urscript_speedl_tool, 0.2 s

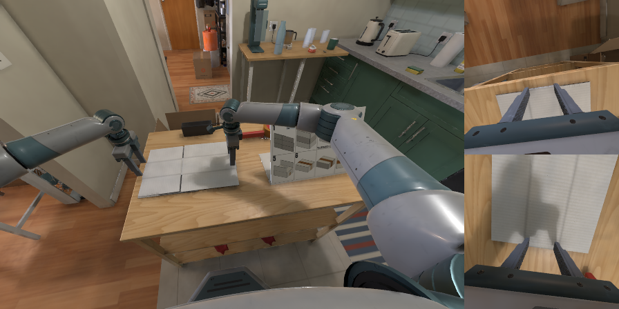R -3 597 514, 0 100 0, -14 0 99, 65. L -423 600 456, 0 100 0, -13 0 99, 65. Base. Head -8 48. Camera 638, 0 75 67, 100 0 0

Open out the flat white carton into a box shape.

speedl(in_tool([-0.082, -0.002, 0.000, 0.00, 0.00, 0.00]), a=5) # right
rq_move(126) # right
speedl(in_tool([0.042, -0.005, -0.009, 0.00, 0.00, 0.00]), a=5) # left
rq_move(126) # left
set_base([0.000, 0.000, 0.00])
set_head([0.00, 0.00])
